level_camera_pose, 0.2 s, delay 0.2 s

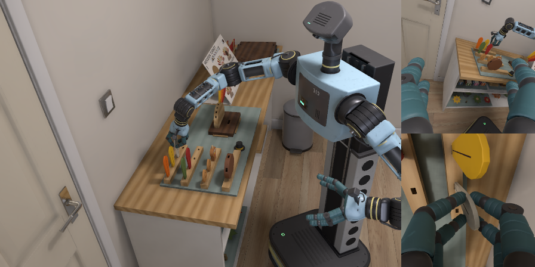R -211 1000 1337, -29 94 18, -92 -33 23, 3, tips 19 -10 130, 19 9 130, -19 9 131, -19 -9 131. L 261 803 744, -83 23 50, 41 -35 84, 112, tips 19 66 131, 19 -66 131, -19 -66 131, -19 66 131. Base. Camera 1125, -6 58 81, 100 10 0
R447750584471594518408467523003t500500500i500500500m500500500r500500500 L565701436417523550541465584112t500500500i500500500m500500500r500500500 B500500500

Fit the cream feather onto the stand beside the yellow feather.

R447748585471594519408467523000t500509496i500487494m500484493r500516492 L565701436417523550541466584112
